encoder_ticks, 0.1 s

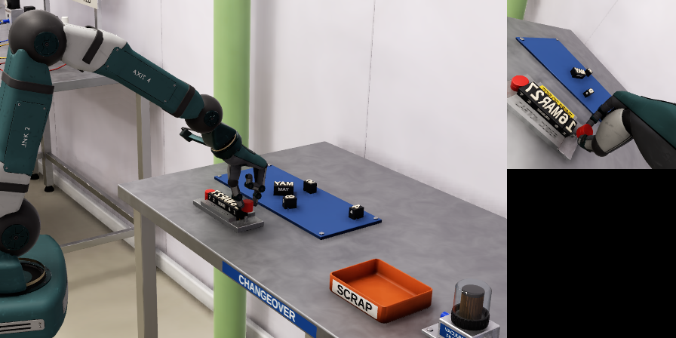R joints -16 7 118 19 -5, 538 152 62, 0 -5 -100, 94 34 -2, 9, tips 17 30 124, 16 63 126, 6 45 62. Torso joints 480. Camera 161 -1451 736, 22 91 -34, 97 -23 2
1863,2130,3388,2261,1994,9,17,30,124,16,63,126,6,45,62,480

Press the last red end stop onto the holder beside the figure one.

1862,2129,3404,2236,1994,0,18,46,119,18,47,120,6,45,62,480
